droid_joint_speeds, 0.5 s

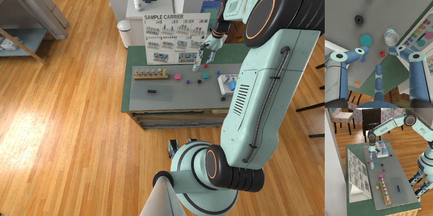R joints 10 36 77 1 60 -11, 566 -101 962, -1 -1 -100, 100 2 -1, 49, tips 0 -33 146, 28 16 146, -28 16 147. Torso joints 270. Base. Camera 29 208 1493, 36 -2 -93, -4 -100 0

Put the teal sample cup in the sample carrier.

[-0.12, 0.16, -0.11, -0.02, -0.06, 0.13, 0.66, 0.000, 0.000, 0.000, 0.000, 0.000, 0.000, 0.000, 0.000, 0.000, 0.000, 0.000, 0.000, 0.000]
